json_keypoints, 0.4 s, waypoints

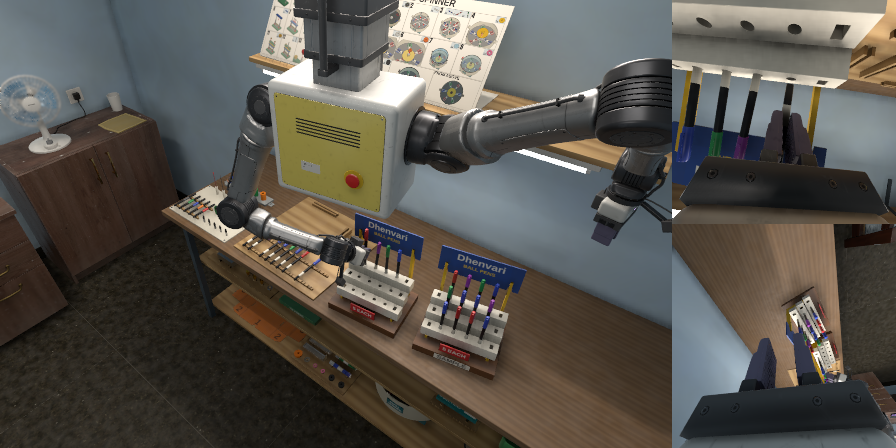R 130 -591 533, 0 0 -100, -94 33 0, 24. L 158 12 192, 79 -22 -58, 27 96 0, 8. Base. Camera -807 -414 1171, 68 37 -63, 48 -88 -1
{"right": {"points": [130.0, -590.8, 653.0, 151.2, -597.9, 533.0, 109.3, -583.4, 533.0]}, "left": {"points": [63.5, 38.6, 261.4, 161.6, 25.9, 192.0, 153.9, -1.5, 192.0]}, "base": [0.0, 0.0, 0.000]}

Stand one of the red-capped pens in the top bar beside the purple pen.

{"right": {"points": [130.1, -591.0, 653.0, 151.1, -597.6, 533.0, 109.0, -583.6, 533.0]}, "left": {"points": [63.3, 38.7, 244.3, 161.0, 24.6, 174.8, 154.1, -0.1, 174.9]}, "base": [-0.1, 0.3, 0.000]}
